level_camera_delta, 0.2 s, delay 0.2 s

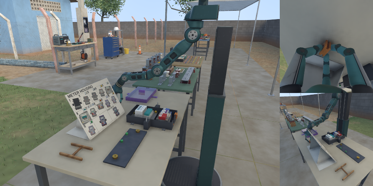R -201 616 1449, -10 98 -18, 87 0 -50, 24, tips 0 -21 154, 17 10 154, -17 10 154. Base. Camera 646, 0 34 94, 100 0 0

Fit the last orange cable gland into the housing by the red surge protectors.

R500488501500500500476t500515492i482489488m518489488 B500500500
